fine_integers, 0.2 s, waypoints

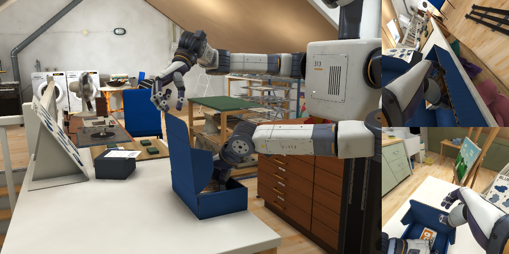R 702 34 1126, 0 44 -90, 100 1 1, 21, tips 15 29 124, 23 65 125, 6 65 125, -10 40 67, -21 39 59. L 596 66 863, 27 -4 -96, 0 100 -4, 96, tips 13 13 121, 24 -106 124, 6 -106 125, -10 -40 66, -22 -39 59. Base. Camera 973 883 1264, -35 -91 -22, -93 36 -3
70155,3443,112631,-19585,-19834,-4585,2071,1545,2938,12414,2325,6518,12512,636,6501,12492,-978,4010,6657,-2099,3915,5936,59613,6587,86306,-145,28713,-579,9600,1321,1251,12115,2365,-10596,12414,612,-10622,12520,-982,-4015,6610,-2154,-3922,5950,0,0,0

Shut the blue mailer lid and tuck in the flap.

70706,3334,109931,-19583,-19815,-4553,1493,1538,3146,12375,2325,6118,12512,636,6101,12492,-972,4023,6615,-2123,3916,5909,59572,6883,84715,-99,28840,-15,8889,1862,843,12307,2432,-9165,12802,580,-10660,12595,-989,-4016,6689,-2154,-3959,5961,7,-41,-1
